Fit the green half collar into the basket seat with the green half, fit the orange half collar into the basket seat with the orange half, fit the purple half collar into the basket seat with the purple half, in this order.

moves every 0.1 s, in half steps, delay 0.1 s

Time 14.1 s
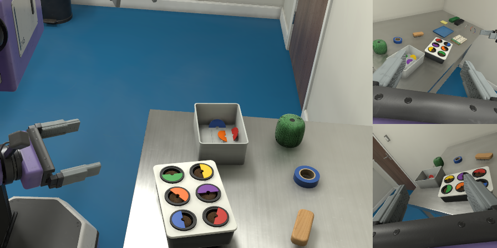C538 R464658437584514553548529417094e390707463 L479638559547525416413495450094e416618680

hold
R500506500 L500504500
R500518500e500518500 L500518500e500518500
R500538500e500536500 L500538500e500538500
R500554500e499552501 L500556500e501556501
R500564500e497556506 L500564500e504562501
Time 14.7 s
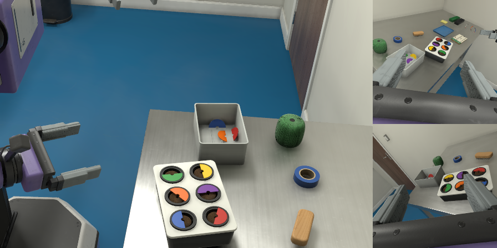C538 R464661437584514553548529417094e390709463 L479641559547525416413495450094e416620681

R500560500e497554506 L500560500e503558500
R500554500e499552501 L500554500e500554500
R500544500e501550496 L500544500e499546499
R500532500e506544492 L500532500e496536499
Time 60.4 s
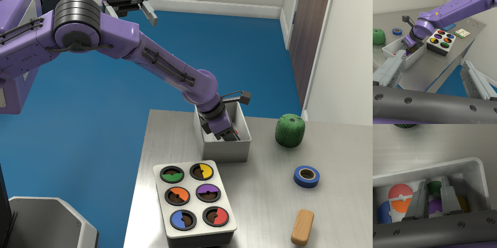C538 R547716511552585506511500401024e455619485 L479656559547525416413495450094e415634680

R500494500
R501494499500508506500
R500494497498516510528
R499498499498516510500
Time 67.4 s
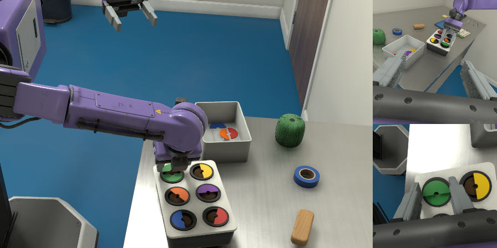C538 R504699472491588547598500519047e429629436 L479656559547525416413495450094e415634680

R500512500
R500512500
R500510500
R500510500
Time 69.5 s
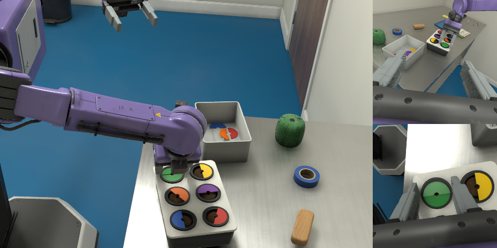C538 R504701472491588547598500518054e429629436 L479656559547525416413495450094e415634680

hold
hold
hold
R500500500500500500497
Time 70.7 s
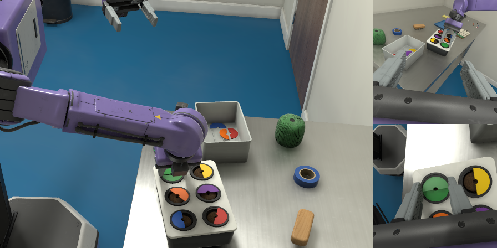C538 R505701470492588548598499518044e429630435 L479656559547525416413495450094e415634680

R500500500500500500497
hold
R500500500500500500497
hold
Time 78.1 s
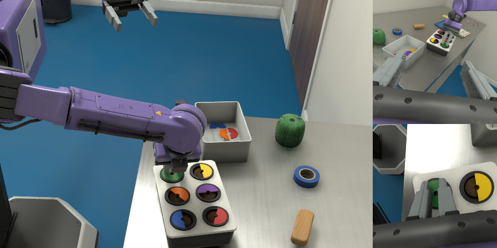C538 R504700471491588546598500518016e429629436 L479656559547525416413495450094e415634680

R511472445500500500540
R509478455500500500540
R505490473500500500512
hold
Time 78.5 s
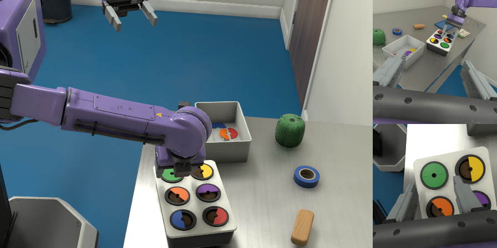C538 R506696463492588546598500518064e429629436 L479656559547525416413495450094e415634680

hold
hold
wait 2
R501486501499502499460
R503472509497506497460
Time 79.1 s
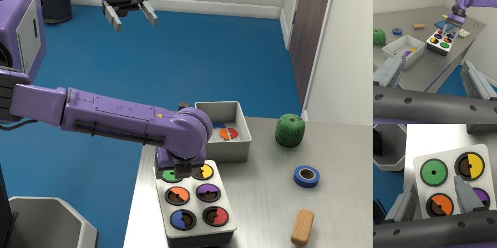C538 R506696463491588546598500518064e429629436 L479656559547525416413495450094e415634680

R511460528490520493469
R521458550483538486500e469464502
R530462571479554479500
R534468584478564471500
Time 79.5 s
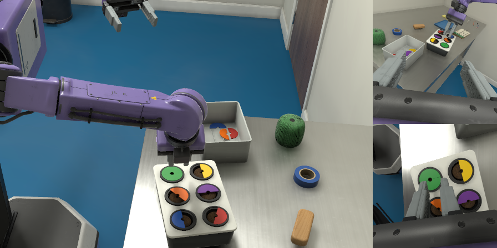C538 R508690468502591541600496504022e426626436 L479656559547525416413495450094e415634680

R536472588482568467500
R537474590486570463500
R538476591495570463500
R538482591502570467500e507420579
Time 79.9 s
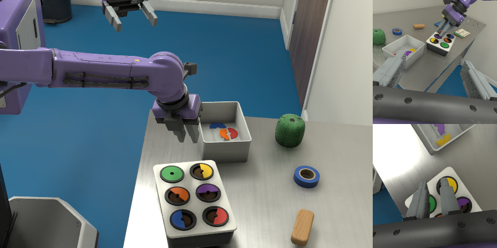C538 R515685483533592523591476467022e421617439 L479656559547525416413495450094e415634680

R538492594514572480500
R540504595523576495500
R543514598531578506500
R543518598535578510500
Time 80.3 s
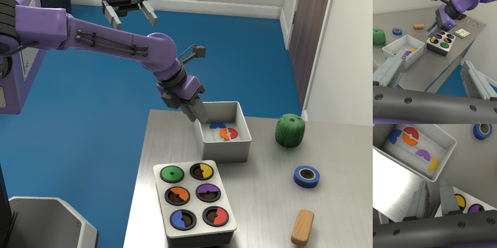C538 R521684498549587511566472430022e425605454 L478656559547525416413495450094e415634680

R543520598535578510500
R540520595535576510500e555496605
R533516580528564509500
R525512560523546506500
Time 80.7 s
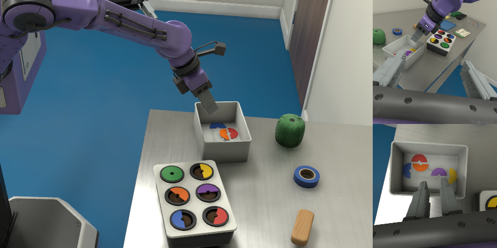C538 R528687515547588507528492404022e435602472 L479656559547525416413495450094e415634680

R514506534511526503500
R505504514506512500500
hold
hold
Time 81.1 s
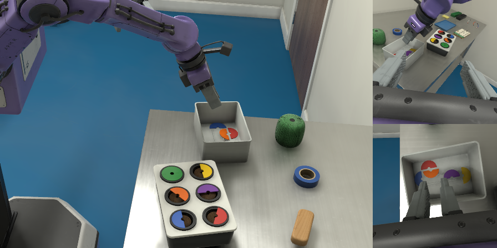C538 R531689521546588505512500401022e440603480 L479656559547525416413495450094e415634680

hold
R514504506
R531510512
R556520523500500497500
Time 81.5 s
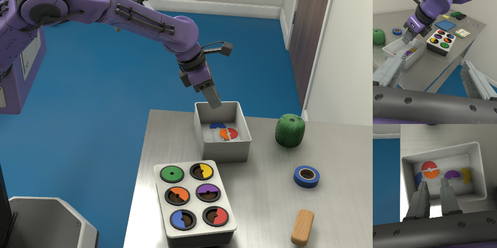C538 R532689521547588506512500401022e440603481 L478656559547525416413495450094e415634680

R572534528
R565554526
R544572519
R523586509
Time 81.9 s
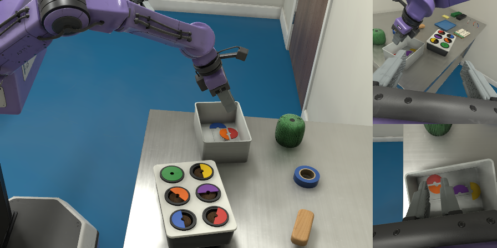C538 R543695525547588505512500401022e448611485 L479656559547525416413495450094e415634680

R511588503e528536523
R506580500
R507566502
R506546500
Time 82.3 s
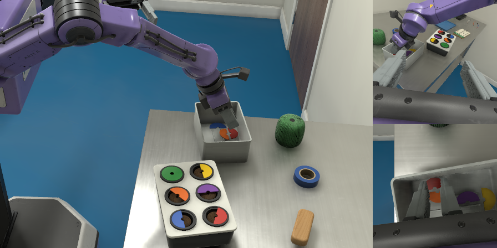C538 R545710526548588505512500401022e454618489 L479656559547525416413495450094e416634680

R503528500
R500514497
hold
hold
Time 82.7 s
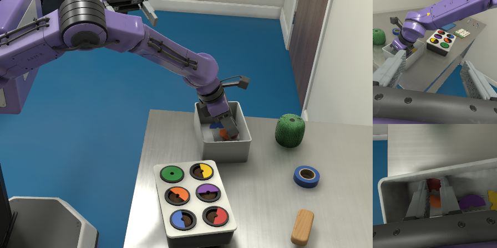C538 R545715526548588506512500401022e456621490 L479656559547525416413495450094e416634680

hold
R500504500
R500506500
R499508501
hold
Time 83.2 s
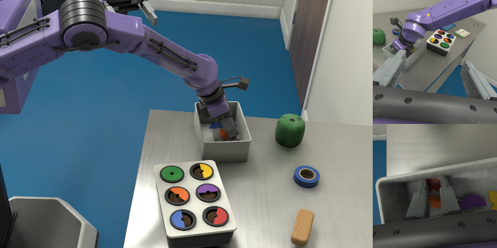C538 R546716526548588506512500401022e457622490 L479656559547525416413495450094e416634680

R500504500
R500502500
R497500500
R494500500500500503500
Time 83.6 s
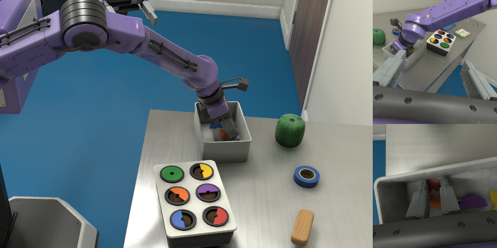C538 R546716526548588506512500401022e457622491 L479656559547525416413495450094e416634680

R492500500498500507500
R490502501500500511500
R490502501500500514500
R493502501500500514500
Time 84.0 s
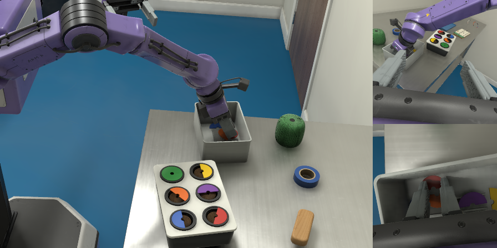C538 R544716526544590505512500401022e457622490 L479656559547525416413495450094e416634680

R493498501498500513500
R494494500498500510500
R496490501498500507500
R497488500498500507500
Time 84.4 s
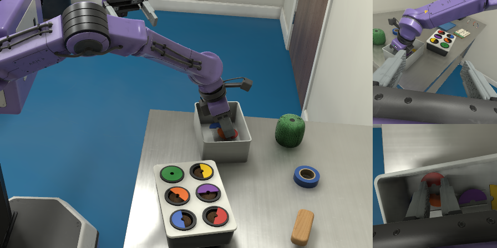C538 R543716526538593505512500401022e458624489 L479656559547525416413495450094e416634680

R496490499498500510500
R492496497498500516530
R483500497497502528500
R477502497495502541500
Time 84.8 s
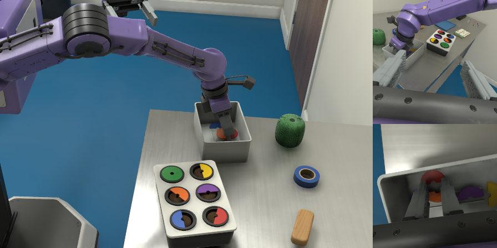C538 R542715526529596503512500401051e459626489 L479656559547525416413495450094e416634680

R472504497494500551500
R470504498495500552500
R473504498495500544500
R482502498497500531500
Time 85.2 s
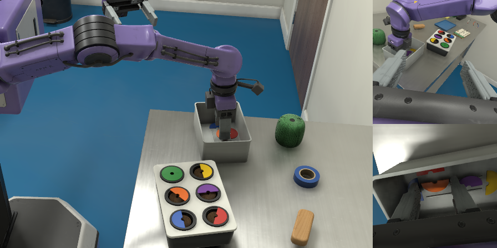C538 R537715525500600500511500401052e463635495 L479656559547525416413495450094e416634680

hold
R494500500
hold
hold
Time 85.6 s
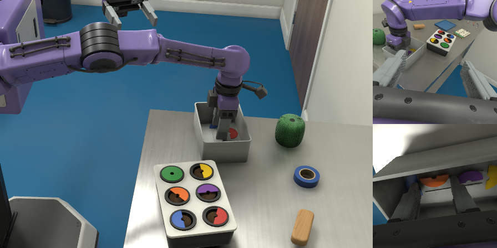C538 R536715525493600499512500401052e463639497 L479656559547525416413495450094e416634680

hold
R503502497497498508500
R504504496497496514500
R503508497498496516500
R501508499
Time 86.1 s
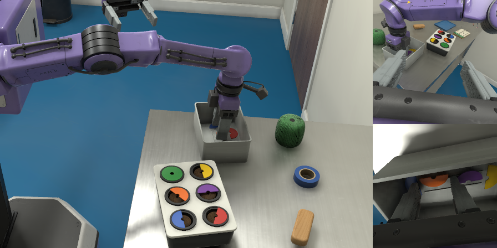C538 R536715525490599498513500401052e464642499 L478656559547525416413495450094e416634680

R500506500500498503500
hold
hold
hold
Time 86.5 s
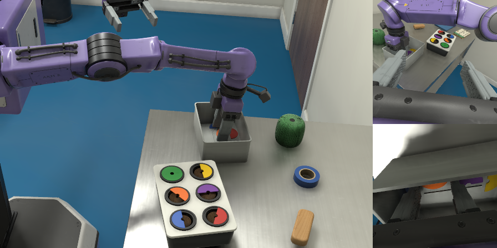C538 R536717525486599498514500401052e465647502 L479656559547525416413495450094e416634680

hold
R500498500500500500497
R500498500500500500496
hold
R500500500500500500497
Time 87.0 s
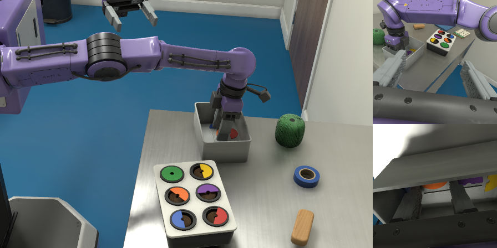C538 R536716525486599498514500401048e465647502 L479656559547525416413495450094e416634680

hold
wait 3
R500498500
R500494500
R500482500
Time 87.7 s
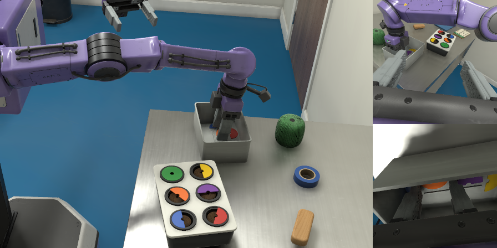C538 R536716525486599498514500401047e465647502 L479656559547525416413495450094e416634680

R500464500
R499444499
R499424499
R497408500
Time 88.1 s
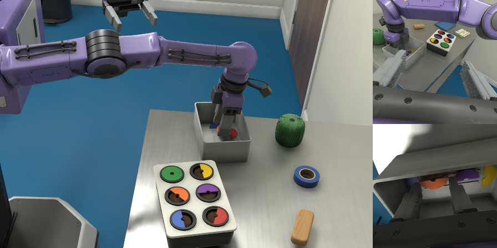C538 R536711525486599498514500401047e464645502 L479656559547525416413495450094e416634680

R499398501
R499406501
R500428500
R499456499500500500500
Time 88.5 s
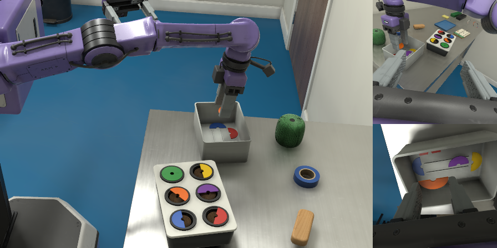C538 R536695525486599498514500401047e463639503 L479656559547525416413495450094e416634680

hold
hold
R500498500
hold
